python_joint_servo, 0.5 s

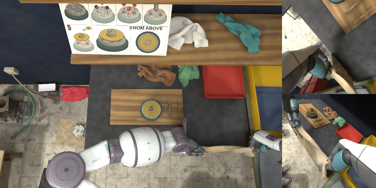R joints 105 62 -84 123 83 -69 28, 563 -177 160, -35 -6 -94, 75 58 -32, 0, tips 16 50 153, 28 62 155, 6 63 155. L joints 133 59 -125 129 111 -47 153, 504 81 152, -2 -91 -41, 26 -40 88, 0, tips 19 -53 153, 30 -65 155, 6 -64 154. Torso joints 452. Base. Camera 458 383 1209, 25 5 -97, 19 -98 0
right.servo_j([1.828, 1.082, -1.465, 2.153, 1.449, -1.211, 0.484])
right.gripper.move(0.000)
right.move_thumb(0.016, 0.050, 0.153)
right.move_index(0.028, 0.062, 0.155)
right.move_middle(0.006, 0.063, 0.155)
left.servo_j([2.316, 1.025, -2.176, 2.254, 1.933, -0.825, 2.669])
left.gripper.move(0.000)
left.move_thumb(0.019, -0.053, 0.153)
left.move_index(0.030, -0.065, 0.155)
left.move_middle(0.006, -0.064, 0.154)
torso.move(0.452)
base.move(0.000, 0.000, 0.000)

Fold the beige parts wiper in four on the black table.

right.servo_j([1.826, 0.980, -1.474, 1.993, 1.453, -1.198, 0.423])
right.move_thumb(0.024, 0.074, 0.145)
right.move_index(0.029, 0.046, 0.148)
right.move_middle(0.007, 0.054, 0.151)
left.servo_j([2.264, 0.988, -2.136, 2.114, 1.999, -0.857, 2.561])
left.move_thumb(0.022, -0.062, 0.150)
left.move_index(0.029, -0.057, 0.152)
left.move_middle(0.006, -0.061, 0.153)
torso.move(0.453)
